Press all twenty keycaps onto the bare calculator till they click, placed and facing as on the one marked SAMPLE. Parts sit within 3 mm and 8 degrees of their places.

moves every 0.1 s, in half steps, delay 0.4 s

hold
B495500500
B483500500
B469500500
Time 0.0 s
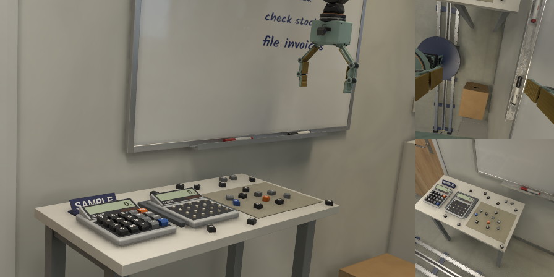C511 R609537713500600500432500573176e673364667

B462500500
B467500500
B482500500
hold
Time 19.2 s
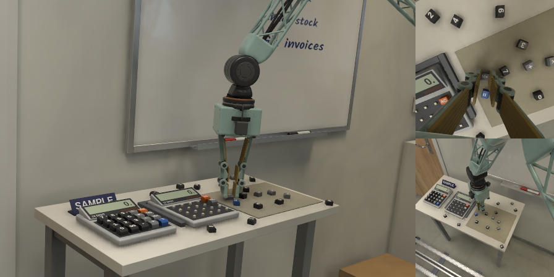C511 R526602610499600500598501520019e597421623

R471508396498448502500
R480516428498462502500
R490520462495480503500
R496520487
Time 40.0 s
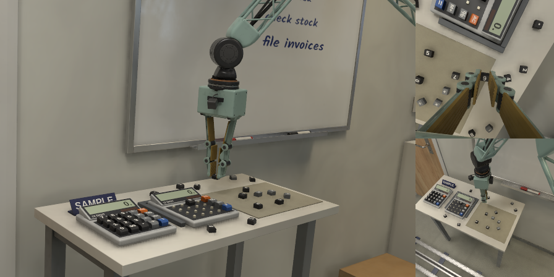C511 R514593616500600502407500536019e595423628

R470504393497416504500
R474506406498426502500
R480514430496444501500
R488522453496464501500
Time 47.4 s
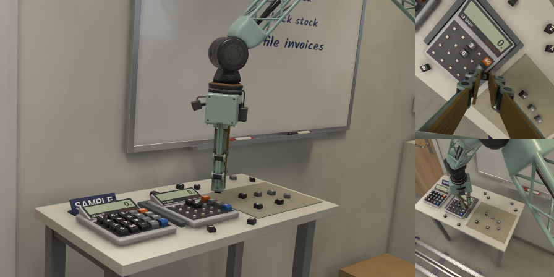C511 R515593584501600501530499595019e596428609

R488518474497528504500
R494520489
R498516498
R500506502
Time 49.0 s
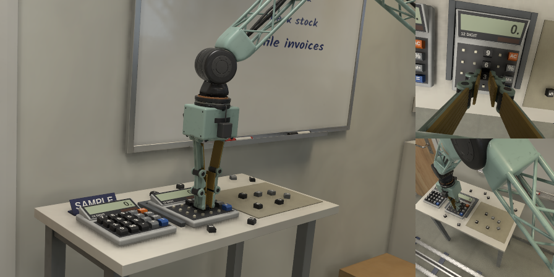C511 R508601570500600500574500567019e591439600

hold
hold
hold
hold
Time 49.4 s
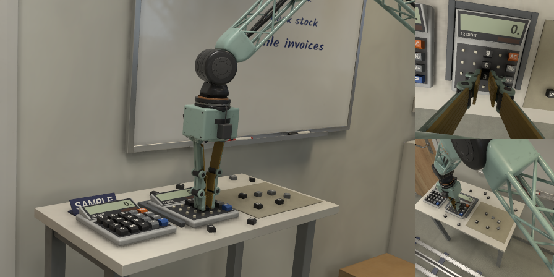C511 R508601571500600500574500567019e591438601

R500494500
R500474500
R497454504500504500500
R476454524500526500500
R451470550500554498500
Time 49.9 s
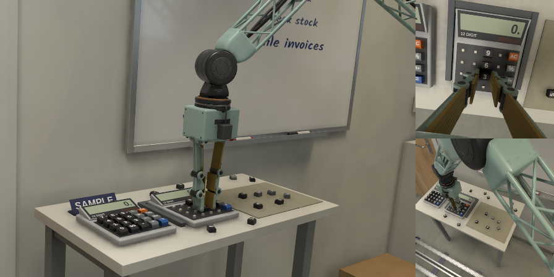C511 R508601571500600500574500567028e592438601

R430492573500578498500
R418504585500590500500
R411510590500596500500
R411518592500596500500
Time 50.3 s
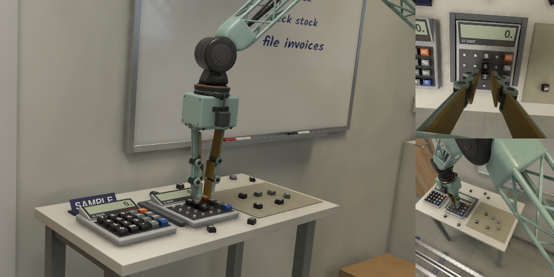C511 R503593575500600500585500553028e592436604

R416514587500592502500
R423508580501584504500
R440520563501566504500
R460544542501544504500
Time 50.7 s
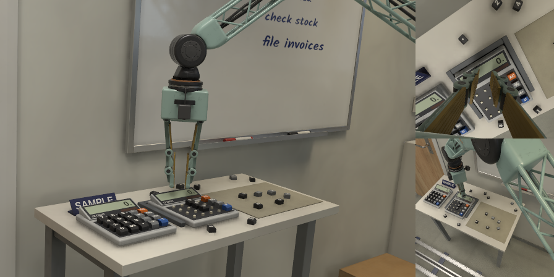C511 R486594593502600500599498488028e582447616

R480544521503524505500
R493520507
R498500500
hold
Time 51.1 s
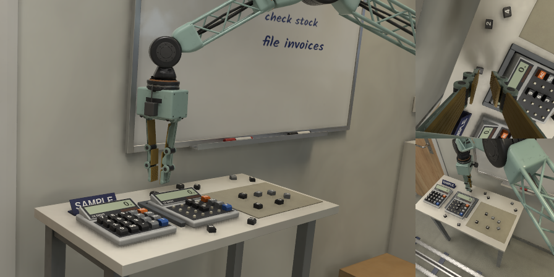C511 R474599607502600499582498443028e575459624

R500504500
R500514498
R500528498500498500500
R500528498
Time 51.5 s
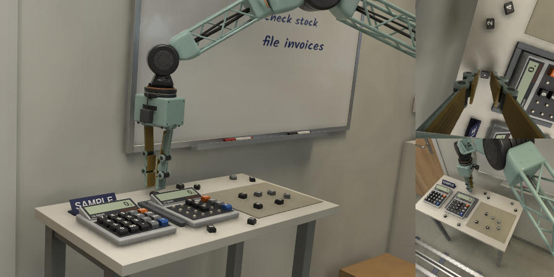C511 R472602608500600500580500440028e575460624

hold
R500500500
hold
hold
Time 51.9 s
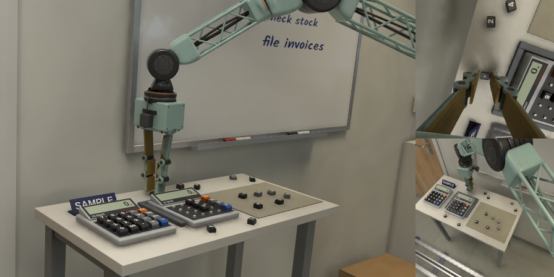C511 R473606607500600500580500440028e574463624

hold
R500500500500500500472
R500500500
hold
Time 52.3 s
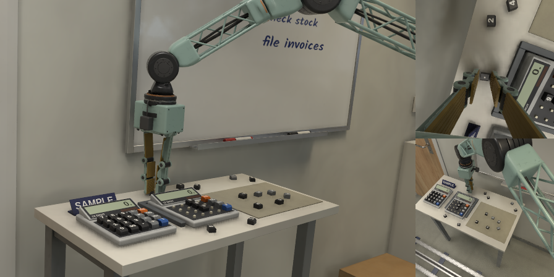C511 R473606607500600500580500441028e574463624

hold
hold
hold
R500488500
R500464500
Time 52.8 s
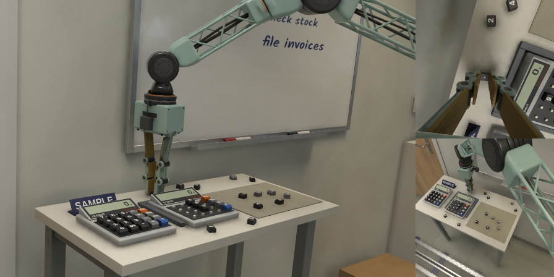C511 R473606607500600500580500441019e574463624

R508442491500492500500
R527440472500474500500
R552456448500452498500
R569478429500434498500
R577494418502424498500
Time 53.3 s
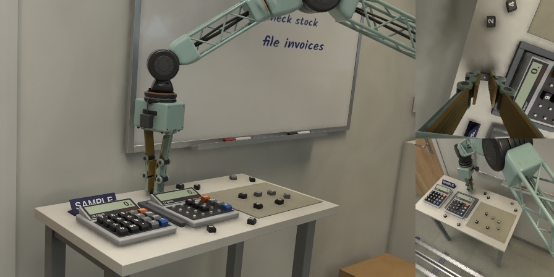C511 R473601607499600500581500441019e576458624

R580496414500420498500
R582494415501420496500
R581498417501422496500
R579504418501424496500
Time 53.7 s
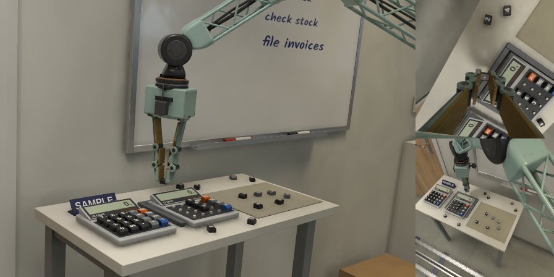C511 R483594596498600500597501475019e583445616

R574508426499428496500
R560512437499440496500
R544516455499458496500
R525520472498474498500
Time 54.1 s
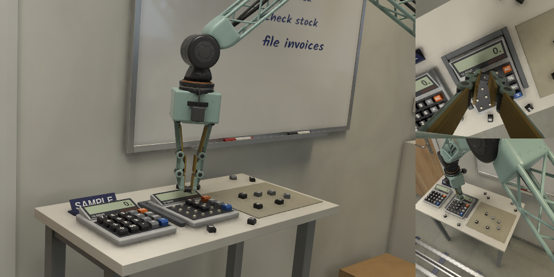C511 R500593578498600501595501532019e592436604

R512522488498488498500
R502518498
hold
hold
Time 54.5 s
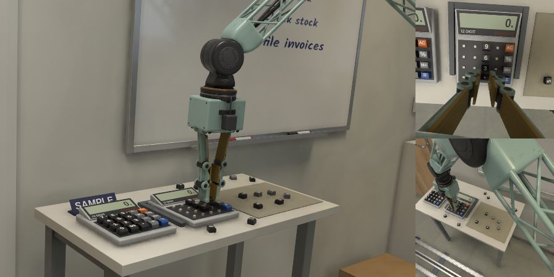C511 R512596566499600501576500565019e595434598

hold
hold
R500502498
R500504498500498500500
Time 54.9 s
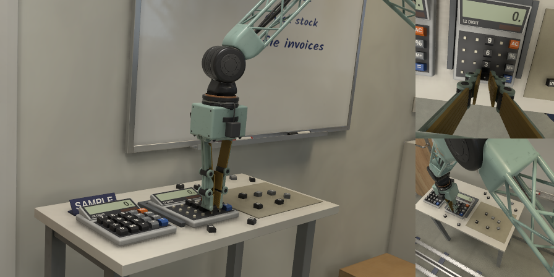C511 R512599566500600500574500568019e594436598

R500512498
R500516500
R500512500
hold
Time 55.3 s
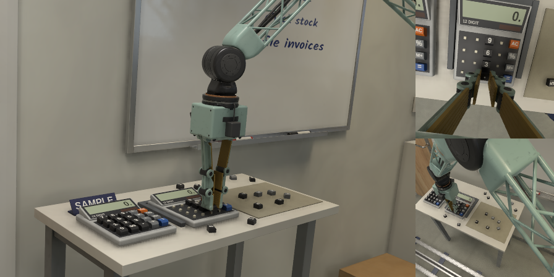C511 R513599565500600500573500568019e594436597

hold
hold
R500502500500500500510
R500502500500500500509
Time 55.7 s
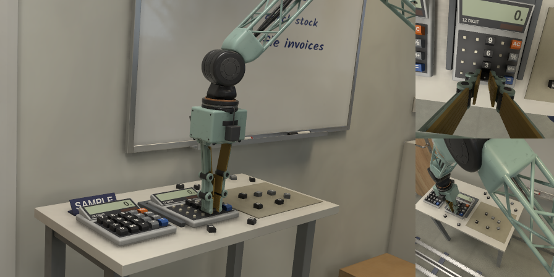C511 R513601565500600500573500568019e594437597

hold
hold
R500494500
R500474500
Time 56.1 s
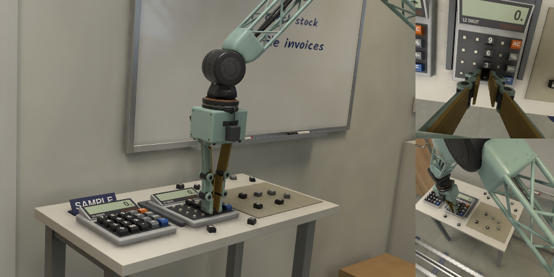C511 R513601565500600500573500568029e594437597

R503454505500504500500
R514454527500522500500
R525472555500544498500
R536488583498566498500
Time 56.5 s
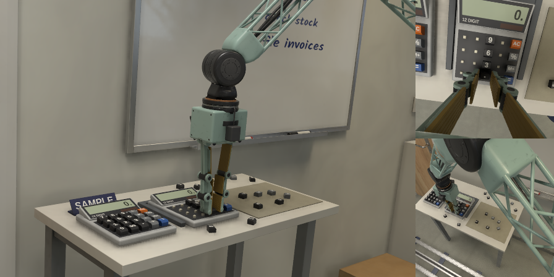C511 R513600565500600500573500568028e594436597

R544496599500578500500
R549504606500582498500
R549510604500584498500
R547516606501584496500
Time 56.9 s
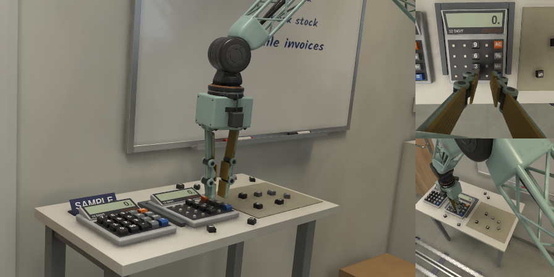C511 R517593575500600500589501545028e598427604

R547518604503582496500
R544522597503576496500
R540526586502568498500
R530528564502550498500
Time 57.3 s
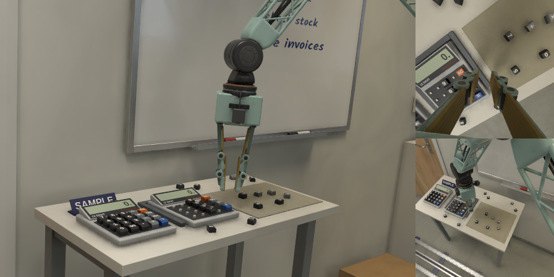C511 R527595597499600498599501486028e600419617

R517524542503532496500
R509514518503516496500
R503506507
hold
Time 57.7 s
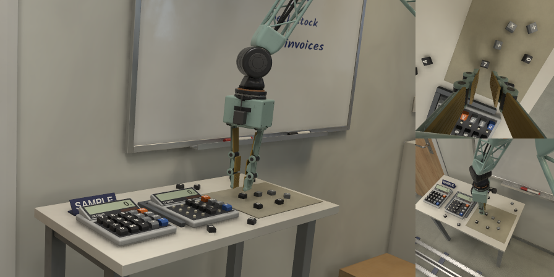C511 R535600615499600498581500441028e600416627

hold
hold
hold
R500514500
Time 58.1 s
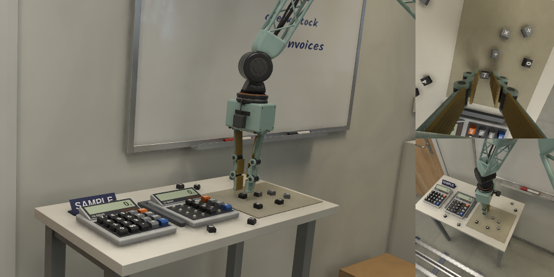C511 R536601617500600499576499435028e599417628

R500526498
R498522498
hold
hold
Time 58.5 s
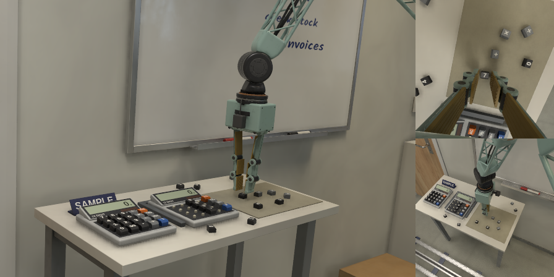C511 R536602617500600500576500435028e599418628

hold
R502502500500500500472
hold
R500500500
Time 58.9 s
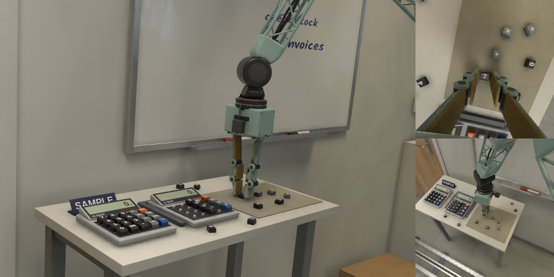C511 R536605617500600500576500435028e597420627

hold
hold
hold
R500496500
R500476500
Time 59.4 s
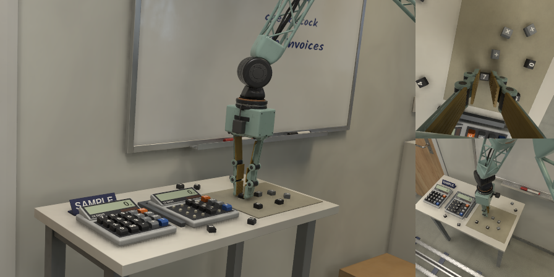C511 R536605617500600500576500435019e597420627

R496452497500496500500
R476444476500478500500
R450456451500456500500
R424476426502436498500
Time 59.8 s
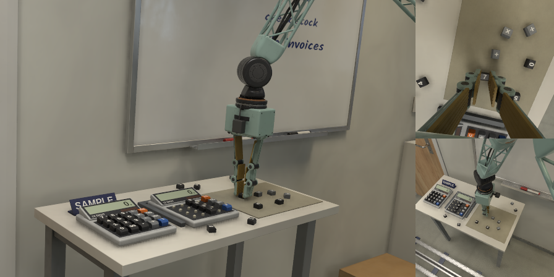C511 R536604617500600500576500435019e598419627

R410488411502422500500
R401498404500416502500
R401500402497416504500
R401500404495416503500
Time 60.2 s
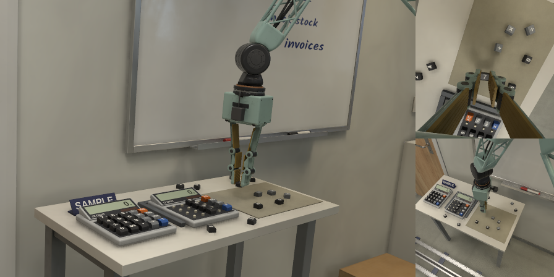C511 R530594611500600500588500453019e600417623

R403504404495416503500
R410508411497422504500
R421510419497430506500
R439518441497448506500
